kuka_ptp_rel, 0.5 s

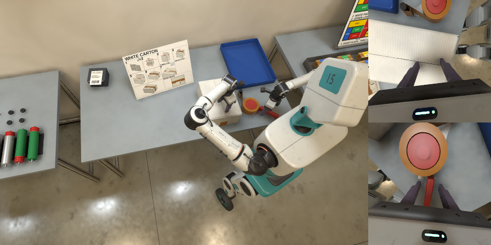R joints 73 58 -96 135 -113 81 53, 305 -205 22, 3 1 -100, 43 -90 1, 60. L joints 107 25 -109 102 -75 72 -20, 435 61 137, 0 -8 -100, -100 3 0, 70. Torso joints 399. Base. Camera 25 613 1264, 35 -23 -91, -53 -85 1

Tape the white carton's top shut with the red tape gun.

R: PTP_REL {A1 -0.44, A2 0.27, A3 -0.28, A4 0.04, A5 -0.78, A6 -0.58, A7 -0.12}
R: GRIP(20.4)
L: GRIP(69.6)
